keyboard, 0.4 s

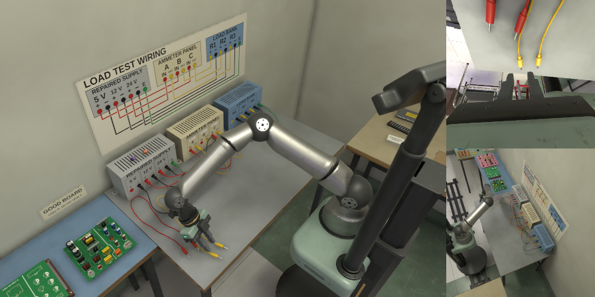R -57 1001 599, 45 87 -22, 43 0 90, 26. Base. Camera 1868, -1 67 74, 100 1 0

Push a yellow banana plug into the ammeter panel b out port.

> d10 f36 s4 q1
